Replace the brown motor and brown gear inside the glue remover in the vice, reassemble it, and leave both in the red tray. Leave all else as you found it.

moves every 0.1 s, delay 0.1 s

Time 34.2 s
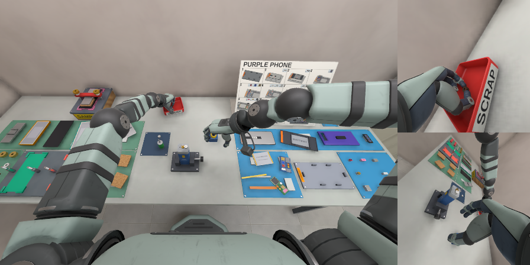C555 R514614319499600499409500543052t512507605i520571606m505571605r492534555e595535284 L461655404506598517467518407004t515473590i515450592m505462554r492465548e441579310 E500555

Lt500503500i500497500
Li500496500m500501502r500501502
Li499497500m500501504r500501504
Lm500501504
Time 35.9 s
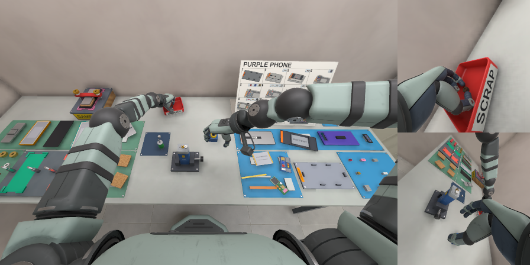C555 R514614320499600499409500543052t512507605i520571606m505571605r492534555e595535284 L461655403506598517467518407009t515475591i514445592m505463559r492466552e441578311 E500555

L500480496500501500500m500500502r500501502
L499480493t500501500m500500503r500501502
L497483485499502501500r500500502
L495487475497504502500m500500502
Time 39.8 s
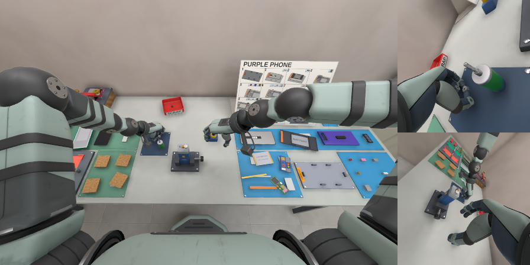C555 R514613320499600499410500543052t512507605i520571606m505571605r492534555e595535284 L450656352500600500442500419003t514473591i515451591m505463562r492466555e425546303 E500555

Lt501496498i501504499r500500497
L500499499m500500497
L500497499m500500497r500500498
L500493499t500496499r500500498
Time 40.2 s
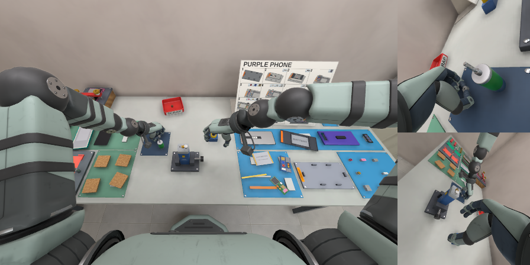C555 R514613320499600499410500543052t512507605i520571606m505571605r492534555e595535284 L450656352499600500442500419002t515472590i516452591m506463558r492466552e425546303 E500555

L500490499i500503499m500500497r500500498
L500489499r500500498
L500490499i500504498m500500498r500499498
L500494499
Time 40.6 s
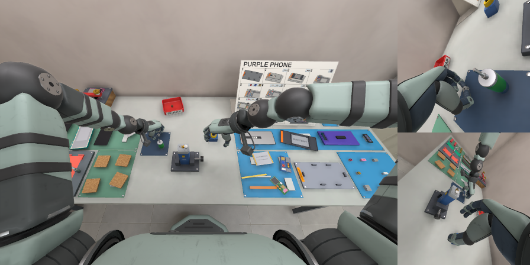C555 R514613320499600499409500543052t512507605i520571606m505571605r492534555e595535284 L450652352500600500442500419001t514472590i515452592m506463555r492466550e425543301 E500555

hold
L500499499
hold
L500497499
L502487497500497500500
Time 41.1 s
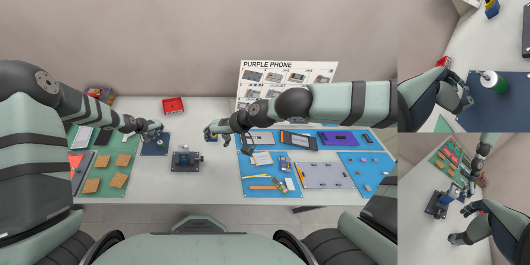C555 R514613320499600499410500543052t512507605i520571606m505571605r492534555e595535284 L450651352499600500442500419001t514472590i515452591m506463555r492465549e426542301 E500555

L504476494500495500500
L510465488500493500500
L516460482500491500500
L521460477500490500500
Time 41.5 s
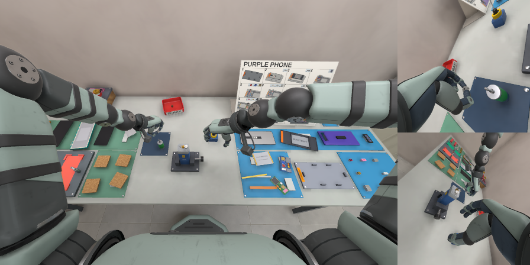C555 R515613320499600499409500543052t512507605i520571606m505571605r492534555e596535284 L453639349500600500450500414001t514472590i515452591m506463555r492465549e428533296 E500555

L525464474500489500500
L527469471500490500500
L528472469500490500500
L530476468499490500500
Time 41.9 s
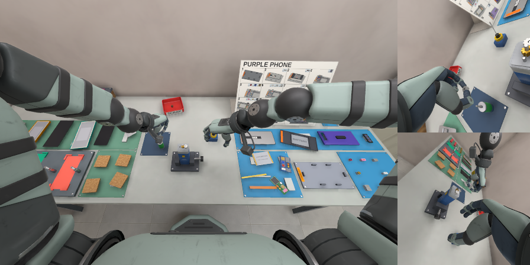C555 R514613320499600499409500543052t512507605i520571606m505571605r492534555e595535284 L464624338500600501464501407001t514472590i515452591m506463555r492465549e437517284 E500555

L531479467499490500500
L527486469500491500500
L523493473500492500500e529492479
L517500480500494500500e515499493
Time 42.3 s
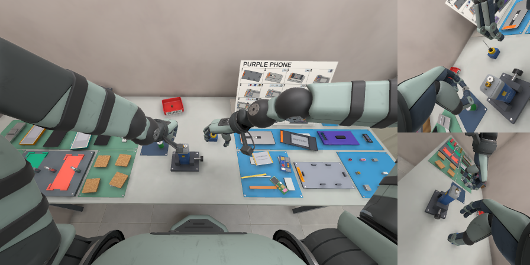C555 R514613320499600499409500543052t512507605i520571606m505571605r492534555e595535285 L476617324500600501477501403001t514472590i515452591m506463555r492465549e454508270 E500555

L510506488500496499500e505503504
L504506495499498499500e502504506
Le500501503
hold
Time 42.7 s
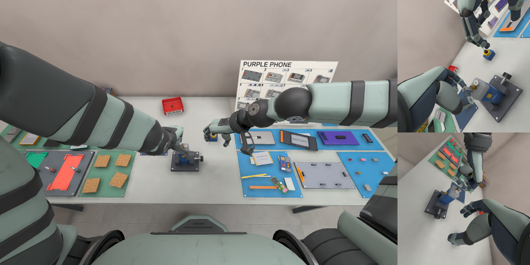C555 R514613320499600499410500543052t512507605i520571606m505571605r492534555e595535284 L481618320500600500483500402001t514472590i515452591m506463555r492465549e459508268 E500555

hold
L499503498e498503506
L499506498e496505511
L499507499e495506513
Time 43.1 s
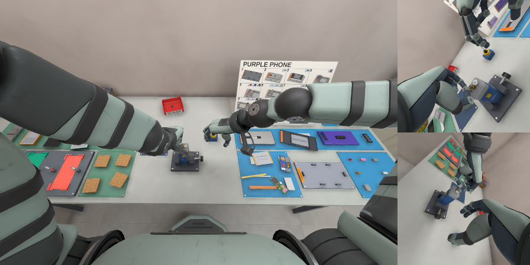C555 R514613320499600499409500543052t512507605i520571606m505571605r492534555e595535285 L481619320500600500482500402001t514472590i515452591m506463555r492465549e458508270 E500555

L499506499e496505511
L499506499e498505510
L499505498e501505508
Le500503504
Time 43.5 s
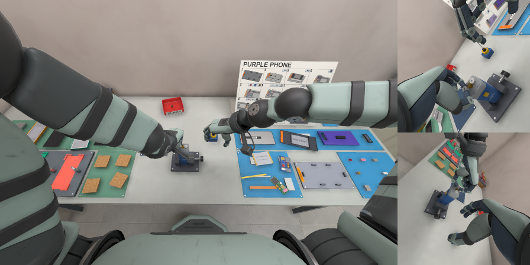C555 R514614320499600499410500543052t512507605i520571606m505571605r492534555e595535284 L481622320500600500482500402001t514472590i515452591m506463555r492465549e457510274 E500555

hold
L499500499
hold
Lt501498499r500499499
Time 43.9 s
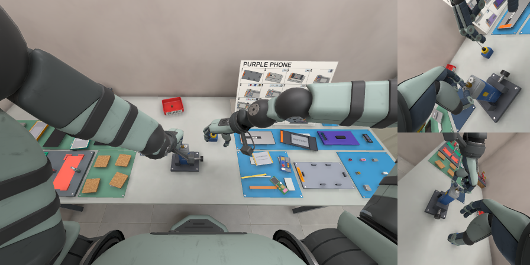C555 R514613320499600499409500543052t512507605i520571606m505571605r492534555e595535284 L480623320500600500482500402001t514472590i515452591m506463555r492465549e457510274 E500555

Lt500499500i500501500r500499500
Lt500501500i500499500r500501500
Lr500501501
Lt500501500i500499500
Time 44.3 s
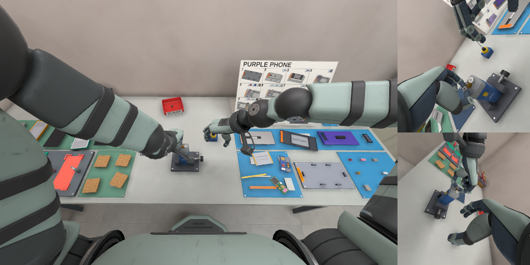C555 R514613320499600499410500543052t512507605i520571606m505571605r492534555e595535284 L480623320500600500482500402003t515473590i515451592m506463555r492465549e457510275 E500555

Lt500501500i500499500
Lt500503500i500497500
Lt500504500i499495500
Lt500503500m500500501
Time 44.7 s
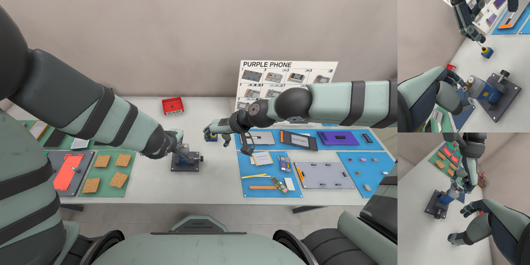C555 R514613320499600499410500543052t512507605i520571606m505571605r492534555e595535284 L480623320500600500482500402006t514474590i515449592m506463555r492466549e457510275 E500555

Lt500501500m500500502r500500502
hold
hold
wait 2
L500498499t500502500i500498500m500500502r500500501
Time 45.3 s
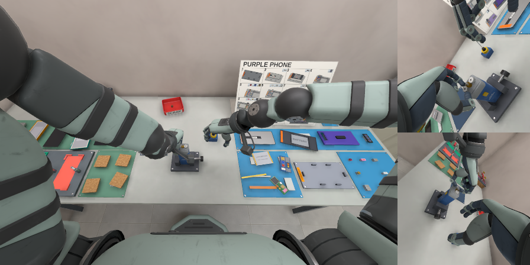C555 R514613320499600499410500543052t512507605i520571606m505571605r492534555e595535284 L480623320500600500482500402009t514476590i515446592m506463556r492465551e457510275 E500555

L500493499t499505500i499494500m500500504r500501502
L498487499501499499500t499506501m500500504r500501503
L495487499500498494500m500500504r500500503
L493490500499498489500t500502500i500498500
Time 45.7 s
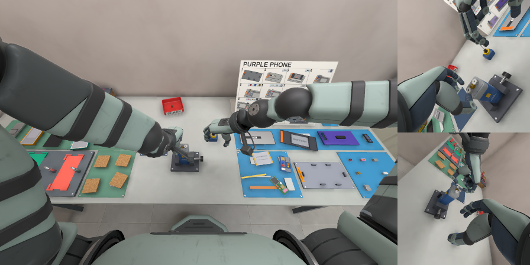C555 R514613320499600499410500543052t512507605i520571606m505571605r492534555e595535284 L480619320502600500483501401016t514481591i514441592m506463560r492466553e455509272 E500555

L492492502499498485500
L492492504499498483500r500500501
L490494505499497483500
R498499499 L487497503499497483500
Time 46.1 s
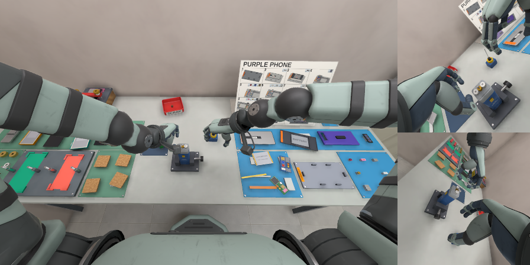C555 R514613320499600499409500543052t512507605i520571606m505571605r492534555e595535284 L478616321524597499487502401018t514482590i514439592m506463562r492466555e437509273 E500555

R489496498500496500500 L486500501499497483500
R476494498500491500500 L485501501499497483500
R465494498500486500500 L484503501499497483500
R458495498501483500500 L485504500499498483500
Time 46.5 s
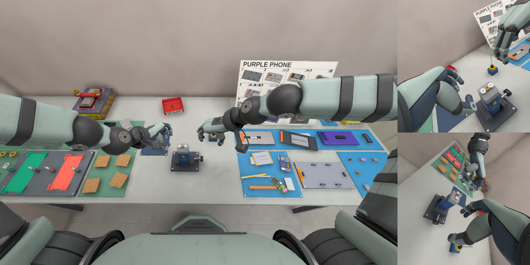C555 R507612320499600499406500534052t512507605i520571606m505571605r492534555e591534287 L473616323549587499493503400018t514482590i514439592m506463562r492466555e412519274 E500555

R455498497501482500500 L486504500499498483500
R458501496500483500500 L486503500499497483500
R466504497500486500500 L487503499499497483500
R476505498501489500500 L488504498499498484500
